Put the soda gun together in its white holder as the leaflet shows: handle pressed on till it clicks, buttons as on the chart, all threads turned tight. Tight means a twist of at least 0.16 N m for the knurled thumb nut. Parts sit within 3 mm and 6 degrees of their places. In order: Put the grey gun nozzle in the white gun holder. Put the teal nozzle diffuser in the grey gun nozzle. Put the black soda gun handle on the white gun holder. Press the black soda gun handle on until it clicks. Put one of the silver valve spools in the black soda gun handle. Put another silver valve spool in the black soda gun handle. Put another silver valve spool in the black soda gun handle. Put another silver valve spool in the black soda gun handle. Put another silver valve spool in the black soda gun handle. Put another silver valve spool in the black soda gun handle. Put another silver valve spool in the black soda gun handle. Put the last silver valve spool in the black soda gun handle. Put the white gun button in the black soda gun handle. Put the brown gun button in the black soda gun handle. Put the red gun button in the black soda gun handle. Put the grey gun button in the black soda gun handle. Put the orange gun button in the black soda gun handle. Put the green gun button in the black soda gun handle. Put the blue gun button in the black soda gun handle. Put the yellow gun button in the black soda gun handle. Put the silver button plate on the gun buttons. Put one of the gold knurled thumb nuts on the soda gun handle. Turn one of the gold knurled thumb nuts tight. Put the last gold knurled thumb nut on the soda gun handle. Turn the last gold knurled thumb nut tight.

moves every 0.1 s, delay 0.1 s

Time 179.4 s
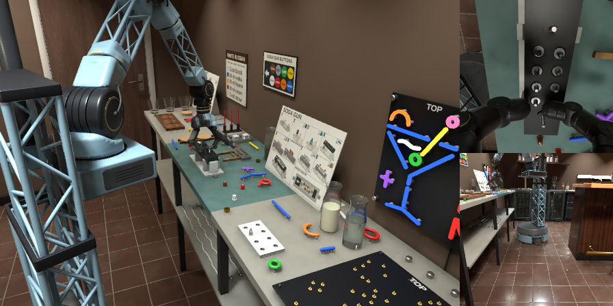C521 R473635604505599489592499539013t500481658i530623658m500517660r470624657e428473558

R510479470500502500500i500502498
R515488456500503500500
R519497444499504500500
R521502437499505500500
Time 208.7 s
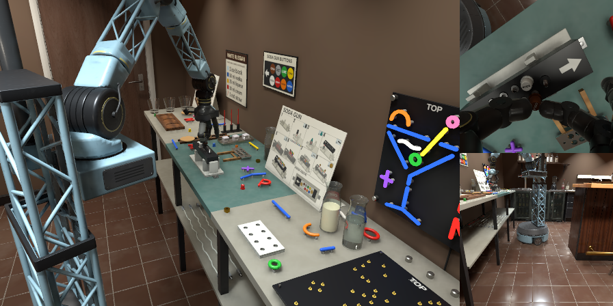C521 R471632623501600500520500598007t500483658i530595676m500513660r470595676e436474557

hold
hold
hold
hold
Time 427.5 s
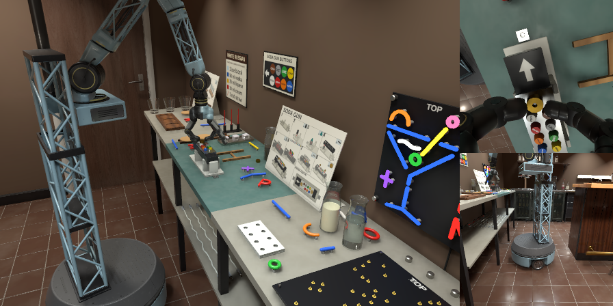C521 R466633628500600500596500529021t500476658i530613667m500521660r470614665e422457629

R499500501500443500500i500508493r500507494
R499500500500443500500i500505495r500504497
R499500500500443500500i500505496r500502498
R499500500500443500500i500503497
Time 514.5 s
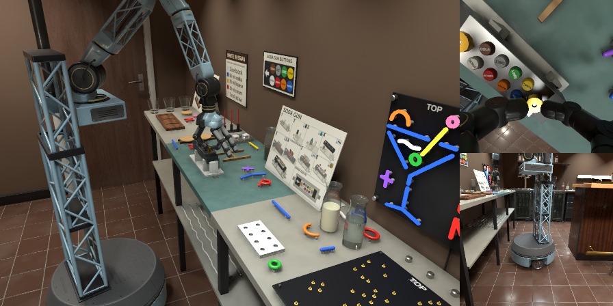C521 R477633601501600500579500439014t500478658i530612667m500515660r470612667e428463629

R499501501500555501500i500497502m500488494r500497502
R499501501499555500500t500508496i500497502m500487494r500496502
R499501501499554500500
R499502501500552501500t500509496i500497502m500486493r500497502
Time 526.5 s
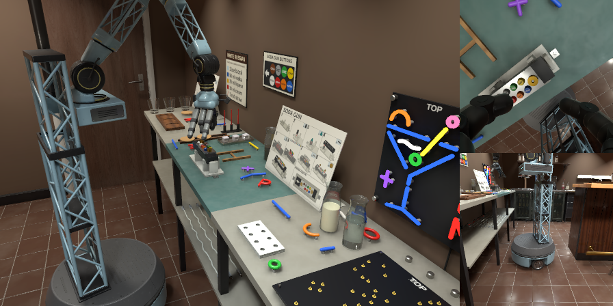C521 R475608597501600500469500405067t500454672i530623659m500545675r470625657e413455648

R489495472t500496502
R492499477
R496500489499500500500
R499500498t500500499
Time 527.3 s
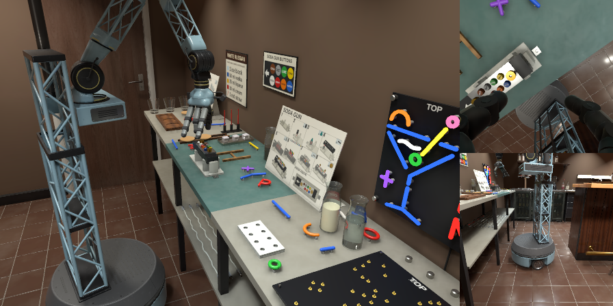C521 R472605587500600500469500405079t500447676i530623659m500550678r470625657e413453644

hold
hold
hold
hold
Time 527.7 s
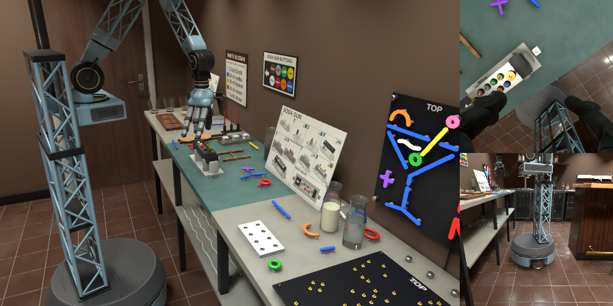C521 R472605588500600500469500405079t500447676i530623659m500550678r470625657e413453644

hold
hold
hold
hold
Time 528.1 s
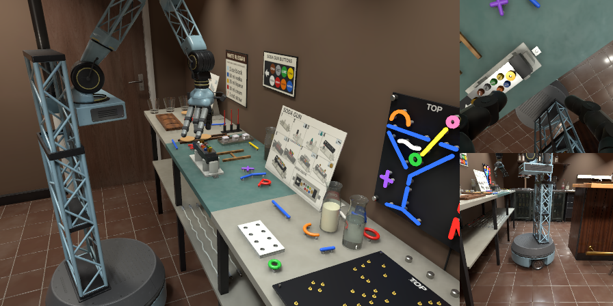C521 R472605588500600500469500405079t500447676i530623659m500550678r470625657e413453644

hold
hold
hold
hold
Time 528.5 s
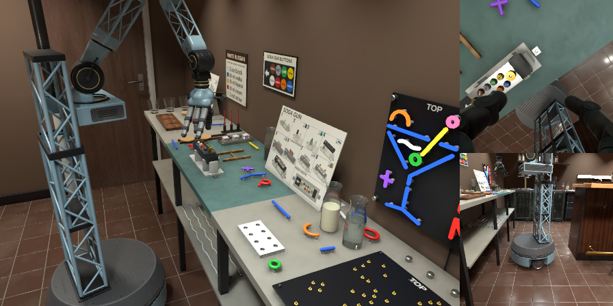C521 R472605588500600500469500405079t500447676i530623659m500550678r470625657e413453644

done
